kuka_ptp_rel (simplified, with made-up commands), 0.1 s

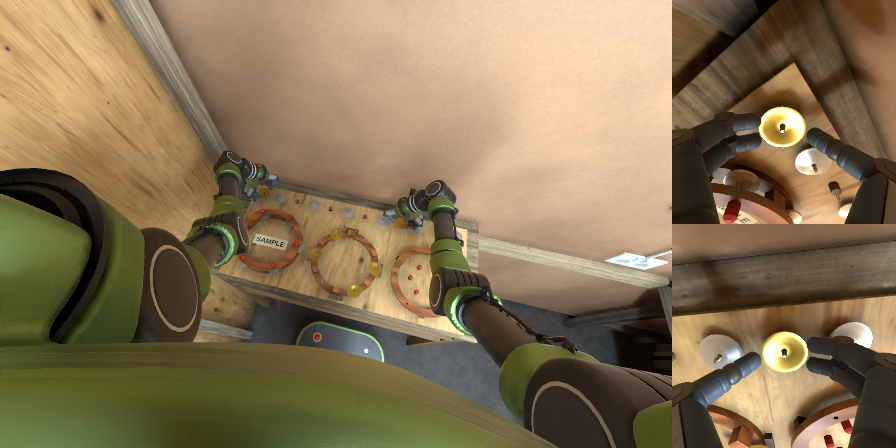R joints -4 24 53 41 -77 84, 594 -115 30, 0 -1 -100, 0 -100 1, 44, tips 0 -31 129, 12 30 131, -12 30 131. L joints 30 29 46 42 -65 95, 596 442 31, 0 -1 -100, 76 -64 0, 44, tips 0 31 130, 12 -30 131, -12 -30 131. Torso joints 816. Base. Camera 97 17 941, 43 11 -90, 24 -97 0

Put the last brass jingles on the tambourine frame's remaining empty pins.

R: PTP_REL {A1 0.00, A2 0.05, A3 -0.10, A4 0.00, A5 0.03, A6 -0.02}
R: GRIP(25.8)
R: SET_thumb({thumb_x 0.0, thumb_y 8.0, thumb_z 0.0})
R: SET_index({index_x 0.0, index_y -8.0, index_z 0.0})
R: SET_middle({middle_x 0.0, middle_y -7.0, middle_z 0.0})
L: PTP_REL {A1 -0.01, A2 0.06, A3 -0.12, A4 0.01, A5 0.04, A6 -0.03}
L: GRIP(25.5)
L: SET_thumb({thumb_x 0.0, thumb_y -8.0, thumb_z 0.0})
L: SET_index({index_x 0.0, index_y 7.0, index_z 0.0})
L: SET_middle({middle_x 0.0, middle_y 7.0, middle_z 0.0})
